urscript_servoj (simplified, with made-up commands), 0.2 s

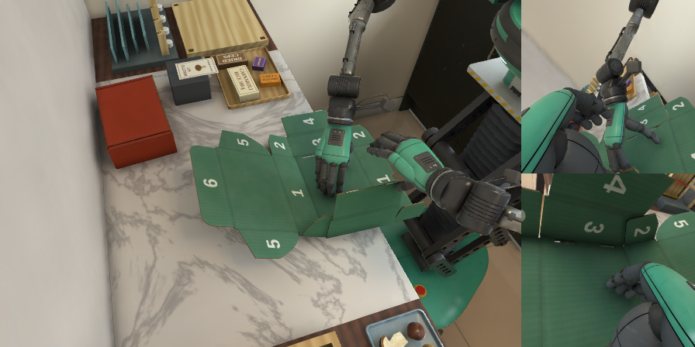R joints 55 41 -81 98 69 -39 4, 432 -19 18, -13 14 -98, 61 79 4, 89, tips 15 -5 124, 21 99 125, 4 99 125, -12 99 122, -27 97 106. L joints 21 53 -28 113 110 -57 -60, 393 87 174, 7 -49 -87, -11 86 -50, 73, tips 14 -3 125, 21 -91 126, 4 -91 125, -12 -91 122, -28 -93 108. Torso joints 357. Base. Camera 795 482 779, -18 -59 -79, -96 29 0
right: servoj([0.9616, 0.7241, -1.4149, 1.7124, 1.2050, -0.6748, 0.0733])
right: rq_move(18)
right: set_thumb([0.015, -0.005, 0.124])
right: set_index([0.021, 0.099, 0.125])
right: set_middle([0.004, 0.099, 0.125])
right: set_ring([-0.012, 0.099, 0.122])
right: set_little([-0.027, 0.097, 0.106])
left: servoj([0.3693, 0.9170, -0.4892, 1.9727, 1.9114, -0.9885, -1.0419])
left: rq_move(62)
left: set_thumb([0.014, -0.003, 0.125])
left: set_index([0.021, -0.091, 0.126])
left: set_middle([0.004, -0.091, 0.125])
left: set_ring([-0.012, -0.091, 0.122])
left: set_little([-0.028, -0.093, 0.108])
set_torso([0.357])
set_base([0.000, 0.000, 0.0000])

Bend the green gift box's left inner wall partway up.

right: servoj([0.9521, 0.7126, -1.4242, 1.6841, 1.2182, -0.6715, 0.0531])
right: rq_move(58)
right: set_thumb([0.013, 0.000, 0.125])
right: set_middle([0.003, 0.100, 0.126])
right: set_little([-0.028, 0.099, 0.105])
left: servoj([0.3889, 0.9659, -0.4480, 1.9886, 1.9494, -1.0071, -1.0086])
left: rq_move(7)
left: set_thumb([0.015, 0.011, 0.124])
left: set_index([0.021, -0.098, 0.126])
left: set_middle([0.004, -0.099, 0.125])
left: set_ring([-0.012, -0.098, 0.122])
left: set_little([-0.028, -0.099, 0.105])
set_torso([0.355])
set_base([0.000, 0.000, 0.0002])
